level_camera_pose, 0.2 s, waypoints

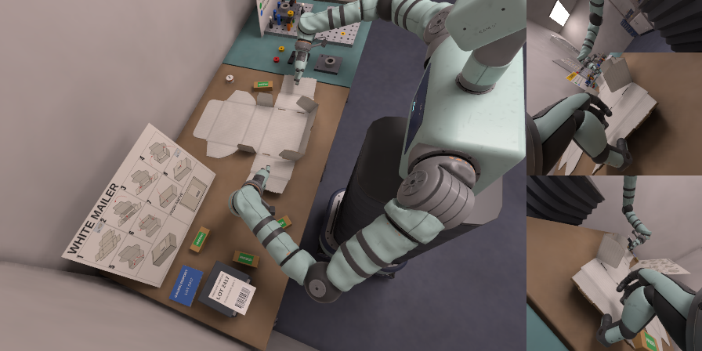R 48 857 848, -14 97 -18, -28 -21 -94, 28, tips 13 12 90, 13 68 92, 5 37 62. L -95 859 396, -1 97 23, -31 22 -93, 28, tips 13 -12 90, 13 -68 92, 5 -36 63. Base. Camera 896, -10 89 44, 99 12 0
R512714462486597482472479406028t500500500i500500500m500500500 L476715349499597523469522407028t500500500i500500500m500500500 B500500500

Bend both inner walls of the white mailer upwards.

R511714460486597481472478406013t499504498i500500501m500500501 L477714351500597523469522407013t499496498m500499500
